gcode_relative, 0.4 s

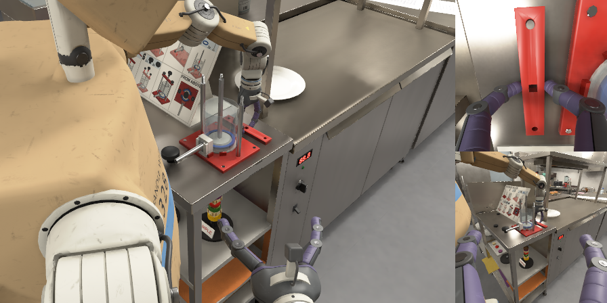R 260 -90 278, 18 98 -7, 98 -18 -3, 126, tips 0 -74 146, 0 74 147. L 437 527 16, 0 0 -100, -86 -52 0, 27, tips 0 25 146, 0 -19 146. Base. Camera 56 -499 778, 23 75 -62, 96 -27 4

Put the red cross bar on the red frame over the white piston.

T1 G91 G1 X0.4 Y0.7 Z-0.1
T2 G91 G1 X2.1 Y-1.2 Z20.2 A0.4 B-0.7 C-1.0 S9.0
T2 M100 (thumb) 0.0 -18.9 -8.1
T2 M100 (index) 0.0 24.7 -12.4
